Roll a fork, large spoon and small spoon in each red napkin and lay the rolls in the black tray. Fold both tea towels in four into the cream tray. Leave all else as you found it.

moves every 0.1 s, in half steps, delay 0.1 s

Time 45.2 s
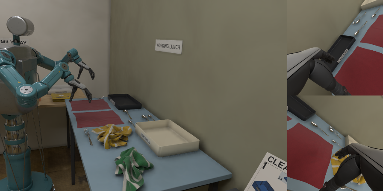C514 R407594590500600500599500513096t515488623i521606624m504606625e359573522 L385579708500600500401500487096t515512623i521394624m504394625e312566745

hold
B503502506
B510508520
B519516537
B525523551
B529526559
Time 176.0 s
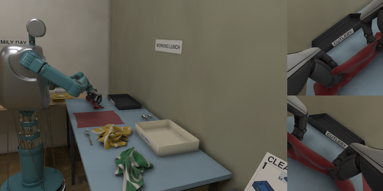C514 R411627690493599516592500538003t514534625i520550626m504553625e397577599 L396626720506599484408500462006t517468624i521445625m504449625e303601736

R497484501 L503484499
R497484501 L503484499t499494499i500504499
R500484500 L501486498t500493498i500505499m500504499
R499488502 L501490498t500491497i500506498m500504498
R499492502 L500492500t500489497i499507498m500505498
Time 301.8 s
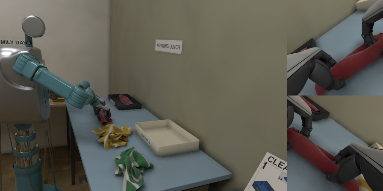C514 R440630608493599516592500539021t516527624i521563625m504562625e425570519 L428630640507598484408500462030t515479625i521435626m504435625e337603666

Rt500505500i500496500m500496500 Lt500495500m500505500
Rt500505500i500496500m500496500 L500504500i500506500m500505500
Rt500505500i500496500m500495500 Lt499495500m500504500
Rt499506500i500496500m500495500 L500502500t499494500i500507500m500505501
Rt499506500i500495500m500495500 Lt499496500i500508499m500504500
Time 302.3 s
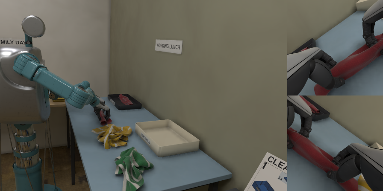C514 R439630608493599516592500539011t516531625i521558625m504557625e425570519 L429630640507598483408500462020t516476625i521440626m504442625e337603666

Rt500507500i500495500m500494500 L500504500t500498500i500504499m500505500
Rt500502499i500494500m500494499 L500504500m500506499
R500504500i500493499m500499499 Lm500506500
R500504500i500492498 Lm500506500
R500502500t500511498i500495498m500497498 Lm500506500
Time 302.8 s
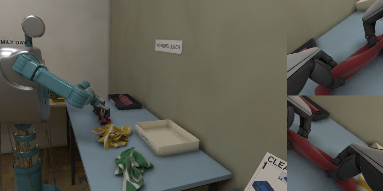C514 R440630608493599516592500539009t515530626i521554627m504554626e425570519 L429630640507598483408500462018t516478625i522441626m504448626e337603666

Rt501516496i499493497m500495498 Lt500488498i499506498m500502498
Rt501521495i498490496m500493498 L498504499t500482496i499510497m500503497
Rt502520494i498489495 L500502500t501478495i499512496m500504497
L500502500
hold
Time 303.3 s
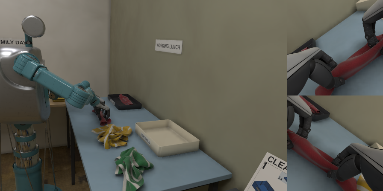C514 R439630608493599516592500539008t514532626i521554626m504554626e425570519 L428630640507598483408500462015t516476625i521443626m504449625e337603666

hold
Ri500489496
Lm501505498
L500504500
hold
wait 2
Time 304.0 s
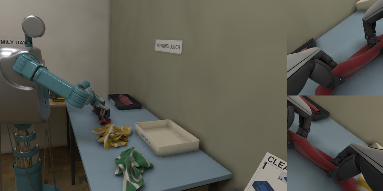C514 R439630608493599516592500539007t514532625i521554626m504554627e425570519 L428630640507598483408500461012t516474625i521444626m504450626e337603666

hold
L500502500
R500502500
hold
L500504500
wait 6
R502500501 L500500500
R502496501 L500498500
R502492501 L500494500
R500490500t501514496i499492497m501495497 L500492500
R502486501t501513497i499493498 L502488501t500485497i499510497m500504498
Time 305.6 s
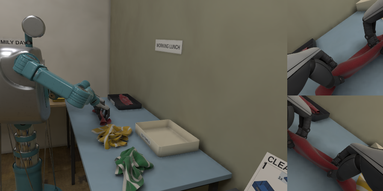C514 R439629608493599516592500539007t515532625i521553626m504554627e425569518 L428629640507598483408500462010t517473625i521444626m504450626e337603666

R501484503t501514496i499492497 L503484499
R501484503t501512497i499493498m500495498 L501482498t499491498i500507498m500503499
R499484502 L501482498t499490498i500508498
R500484500 L501482498m501504498
R500484500 L501484498
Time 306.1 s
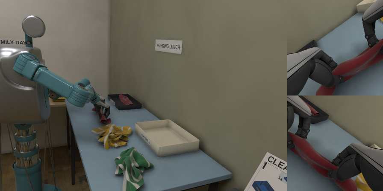C514 R440625609493599516592500538007t514532626i521554626m504554626e426568518 L429626640507598484408500461010t517471625i521444627m504450626e339602666

R499486502 L498486499i499509497m501505498
R499488502 L498488499m500505498
R499490502 L500490500t499489497
Rt502513497
Rt502514496i500492497 L501496498
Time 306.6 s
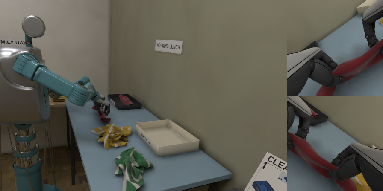C514 R440622609493599516592500539007t514532626i521554626m504554627e426567518 L428622640507598483408500461009t516472625i521444627m504450626e340601666

R499498502t501512497i500493498
Rt502513497
Rt502514496i499492497m501494497
Rt502516495i499490496m501493497
Rt502518495i499490496
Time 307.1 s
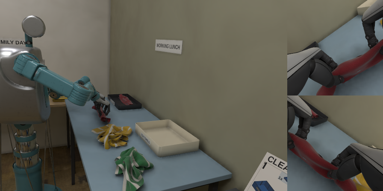C514 R440621609493599516592500538007t514532626i521553627m504554627e426566518 L429622639507598484408500462009t516472625i521444627m504451626e340601666

Rt502519495i499489496
Rt503520494i498488495m500492496
R500500500
hold
Rt503516496i500491497m500493497
Rt502514496i500492497m501494497
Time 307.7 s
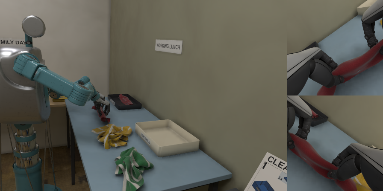C514 R440621609493599516592500539007t513532626i520553626m504554627e426567518 L429622639507598484408500462009t516472625i521444627m504451626e340601666

Rt502513497i500493498m501494498
hold
R500494500 L500496500
R502488501i500492497 L500488500
R501482503 L499480502
R500478504 L500476504
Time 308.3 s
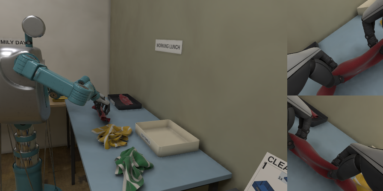C514 R440620609493599516592500539007t514532626i521553626m504554627e427566518 L429621639507598483408500461009t516472625i521444627m504451626e341601666

R503472510 L501472507
R505470515e509480515 L500468511
R508474523 L501472518
R508480527t502514496m500494497 L503478525
R506488528 L505486526
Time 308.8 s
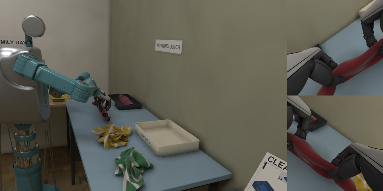C514 R441613612493599516592500539007t513531626i522553626m504554627e429562523 L429613643507598484408500461009t517472625i521444627m504451626e343599669

R505492524 L504490523
R505494519 L504494517
R504496512 L502496512
R501500507 L501498507
hold
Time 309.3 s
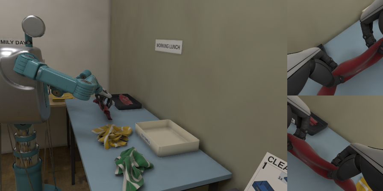C514 R442611617493599516592500539007t513531626i522553626m504554627e429562526 L430611648507598484408500461009t517472625i521444627m504451626e343598671

R500500500
hold
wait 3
B501503500
B504511500
B507522500
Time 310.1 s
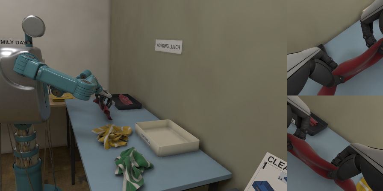C514 R442611618493598516592500539007t513531626i522553626m504554627e429562527 L430611648507598484408500461009t517472625i521444627m504451626e343597671

B510533500
B513543500
B516550499
B518556499
B518559500
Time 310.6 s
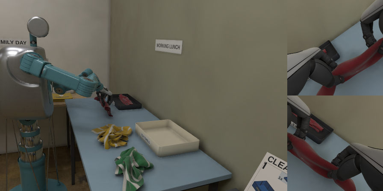C514 R440611641493598516592500538007t513531626i522553626m504554627e427562554 L428611671507598484408500462009t517472625i521444627m504451626e341597698

B518561500
B518559500
B518556500
B516550500
B513543499
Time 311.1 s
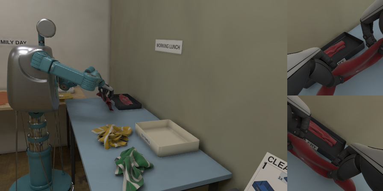C514 R437611673493599516592500538007t513531626i522553626m504554627e424562582 L425611703507598483408500462009t517472625i521444627m504451626e338597726

B510534499
B507523500
B504512500
hold
hold
